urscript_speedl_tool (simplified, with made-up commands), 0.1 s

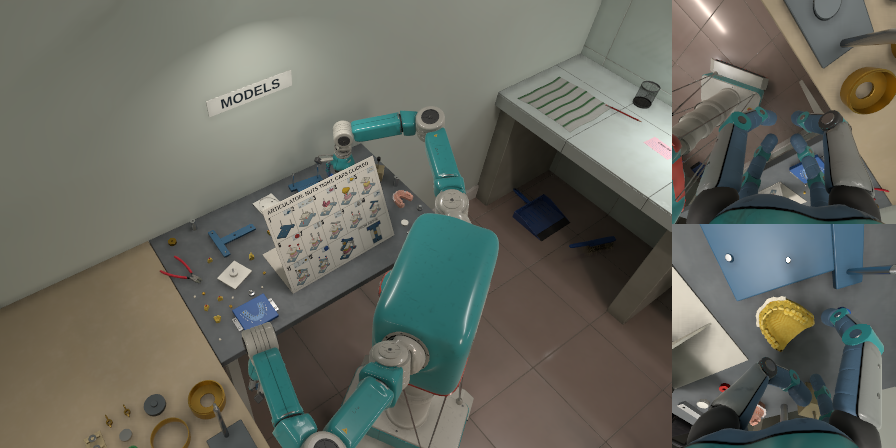R 44 1407 1398, 1 100 0, 57 0 82, 20, tips 0 23 84, 58 0 123, 0 56 123, -58 0 123. L -152 1310 578, 1 100 0, -74 0 -67, 26, tips 0 20 123, 20 0 123, 0 -20 123, -20 0 123. Base. Camera 1474, 1 77 64, 100 -2 0

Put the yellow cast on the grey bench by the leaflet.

right: speedl(in_tool([0.023, -0.021, 0.076, 0.00, 0.00, 0.00]), a=5)
right: rq_move(214)
right: set_thumb([0.000, 0.000, 0.000])
right: set_index([0.000, 0.000, 0.000])
right: set_middle([0.000, 0.000, 0.000])
right: set_ring([0.000, 0.000, 0.000])
left: speedl(in_tool([0.000, 0.000, 0.000, 0.00, 0.00, 0.00]), a=5)
left: rq_move(201)
left: set_thumb([0.000, 0.000, 0.000])
left: set_index([0.000, 0.000, 0.000])
left: set_middle([0.000, 0.000, 0.000])
left: set_ring([0.000, 0.000, 0.000])
set_base([0.000, 0.000, 0.00])
